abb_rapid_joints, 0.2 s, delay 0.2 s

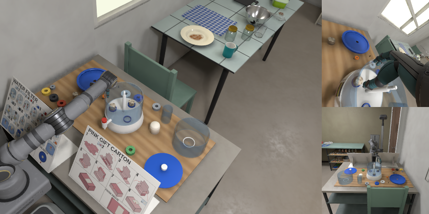R joints 21 65 49 48 -25 48 -27, 683 62 218, -3 5 -100, 84 54 0, 61, tips 12 3 105, 20 76 105, 6 76 105. Torso joints 579. Base. Camera -48 -699 1317, 57 34 -75, 61 -78 11
MoveAbsJ [20.9,65.2,48.9,47.5,-25.0,48.0,-26.6], vmax, fine, tool0;
g_MoveTo 60.9;
Set_thumb [12.2,2.6,104.6];
Set_index [19.8,76.3,105.0];
Set_middle [5.6,75.8,105.1];
Set_torso [579.3];
Set_base [0.0,0.0,0.0];

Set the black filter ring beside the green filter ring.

MoveAbsJ [24.4,63.9,57.1,55.9,-24.5,51.6,-49.2], vmax, fine, tool0;
g_MoveTo 61.0;
Set_thumb [12.3,1.9,104.5];
Set_index [19.8,76.5,104.9];
Set_middle [5.6,76.0,105.1];
Set_base [-0.2,0.0,0.0];
